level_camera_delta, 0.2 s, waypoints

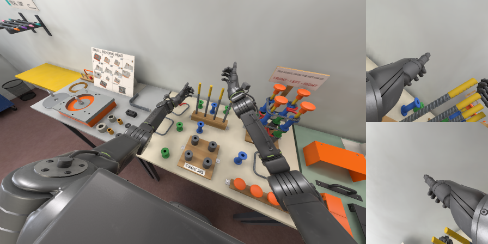R 169 287 528, -76 -22 62, 63 0 77, 0, tips 54 81 67, 19 68 89, 4 70 93, -11 66 89, -26 57 76. L 64 455 593, 97 -23 -12, -13 0 -99, 0, tips 54 -81 67, 19 -68 88, 4 -71 94, -11 -66 89, -26 -58 77. Base. Camera 642, 0 78 63, 100 0 0

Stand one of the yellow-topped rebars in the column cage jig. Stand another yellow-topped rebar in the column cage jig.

R500541499500499500500t499501500i500500500m500500500r500500500l500500500 L535491482t499500499i500500500m500500500r500500500l499500500 B500500500
